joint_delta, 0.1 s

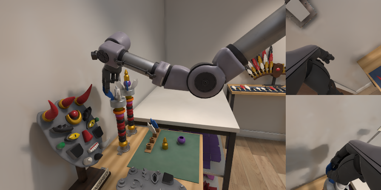R joints 43 -5 69 -27 -80 51, 695 -291 327, 15 9 -98, 66 -75 3, 3, tips 15 39 124, 21 57 125, 5 56 125, -12 43 56, -28 40 50. L joints 25 25 92 25 -80 1, 592 424 282, 0 0 -100, -100 0 0, 96, tips 15 12 123, 26 -105 124, 5 -106 125, -16 -106 122, -40 -102 103. Torso joints 650. Base. Camera 307 264 500, 35 -89 -30, -94 -34 -6

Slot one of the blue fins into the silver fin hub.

R493501495502513501497t502516494i499491497m500493497r500500500l500500500 B500500500
